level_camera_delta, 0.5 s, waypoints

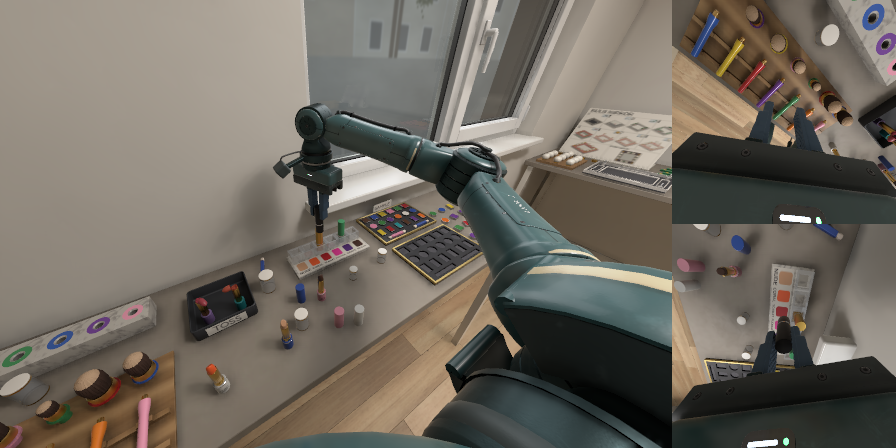R -43 298 476, 0 100 0, -79 0 61, 20. L -447 306 46, 0 100 1, 44 -1 90, 30. Base. Camera 467, 0 57 82, 100 0 0

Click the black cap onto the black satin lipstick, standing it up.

R525557556501492500480 L500500500 B500500500
